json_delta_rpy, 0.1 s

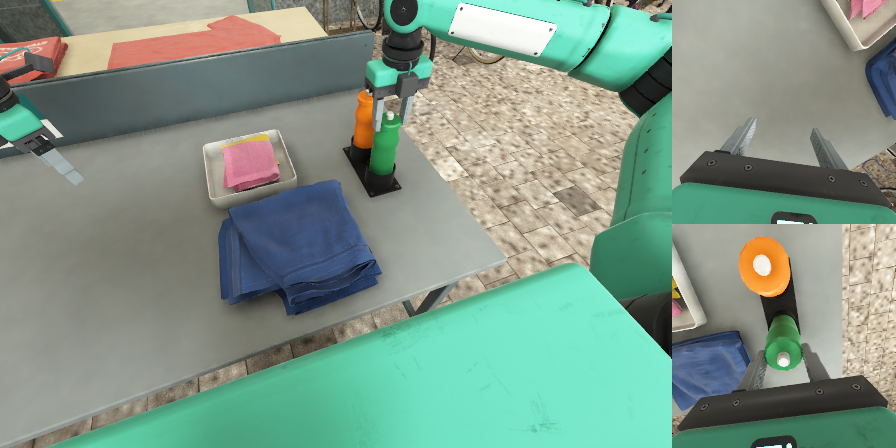R 580 -296 182, 0 -1 -100, 2 -100 1, 50. L 638 330 185, -1 -1 -100, -78 -62 1, 81. Base. Camera 124 -23 540, 55 -18 -82, -32 -95 0

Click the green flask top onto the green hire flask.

{"right": {"position": {"x": -0.3, "y": 0.3, "z": -1.5}, "grip": 0.37}}
